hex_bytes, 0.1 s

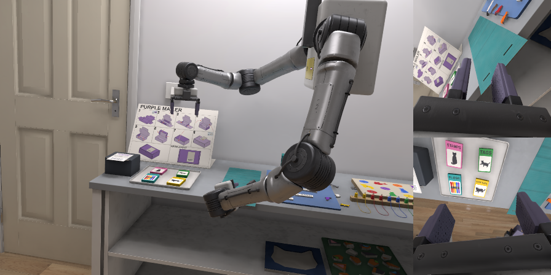R -81 205 1584, 0 100 0, 99 0 17, 94. L 126 425 1227, 37 10 92, 34 91 -24, 34. Base. Camera 1250, 1 19 98, 100 -7 0

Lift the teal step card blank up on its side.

8008008008008008000007BB8CB81C86D76697FA41800800800
